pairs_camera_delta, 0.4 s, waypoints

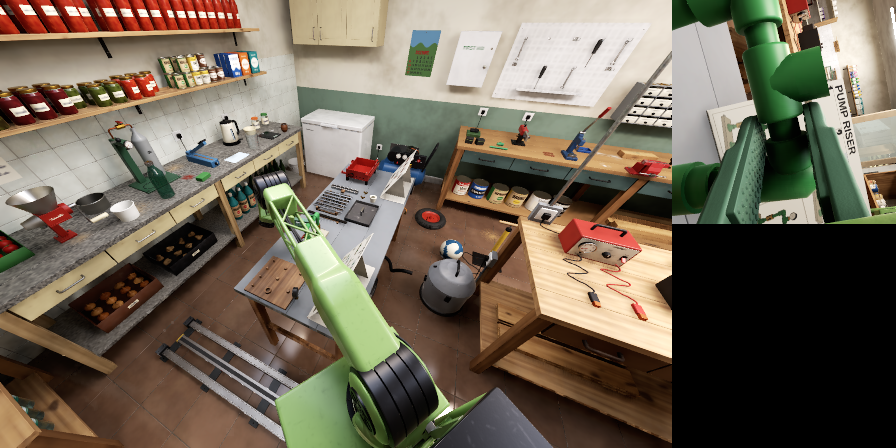R -145 0 1268, 99 13 1, 10 -71 -70, 28. Base. Camera 1041, 0 -74 -67

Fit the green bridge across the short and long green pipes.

position x=+1 y=+0 z=+1 rotation rx=-0.1 ry=+0.1 rz=-0.1 grip=+25 | base forward=+0 left=+0 turn_left=+0.0
